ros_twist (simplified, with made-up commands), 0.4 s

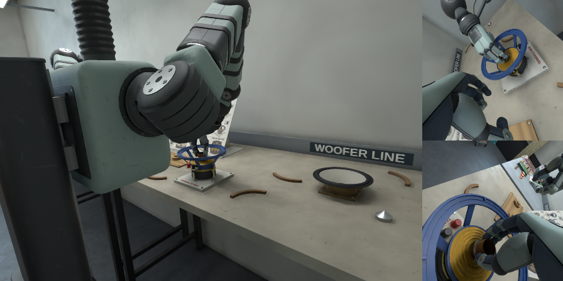R 411 106 101, 1 1 -100, 0 100 1, 21, tips 13 21 104, 20 54 106, 5 56 105, -8 36 47. L 412 289 171, 1 0 -100, -34 94 0, 27, tips 13 -12 91, 13 -66 92, 5 -37 62, -9 -34 55. Base. Camera -172 -507 351, 70 67 -23, 68 -73 -7

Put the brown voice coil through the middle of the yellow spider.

right_twist: {linear: {x: -0.003, y: -0.002, z: -0.005}, angular: {x: -0.03, y: 0.00, z: 0.00}}
right_gripper: {position: 0.006}
right_thumb: {thumb_x: 0.000, thumb_y: 0.000, thumb_z: 0.000}
right_index: {index_x: 0.000, index_y: 0.000, index_z: 0.000}
right_middle: {middle_x: 0.000, middle_y: 0.000, middle_z: 0.000}
right_ring: {ring_x: 0.000, ring_y: 0.000, ring_z: 0.000}
left_twist: {linear: {x: 0.000, y: 0.000, z: 0.000}, angular: {x: 0.00, y: 0.00, z: 0.00}}
left_gripper: {position: 0.027}
left_thumb: {thumb_x: 0.000, thumb_y: 0.000, thumb_z: 0.000}
left_index: {index_x: 0.000, index_y: 0.000, index_z: 0.000}
left_middle: {middle_x: 0.000, middle_y: 0.000, middle_z: 0.000}
left_ring: {ring_x: 0.000, ring_y: 0.000, ring_z: 0.000}
cmd_vel: {linear: {x: 0.000, y: 0.000}, angular: {z: 0.000}}
